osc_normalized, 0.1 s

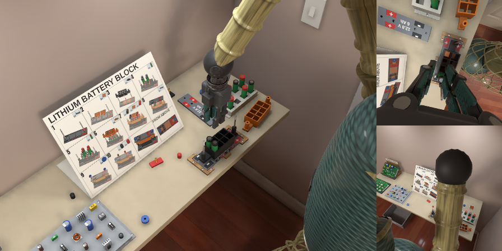R 545 -173 989, 1 0 -100, -94 34 -1, 26. Camera 238 683 1964, 28 -60 -75, -91 -42 0

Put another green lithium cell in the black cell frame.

[0.009, -0.139, -0.013, 0.000, 0.005, 0.007, 0.53]
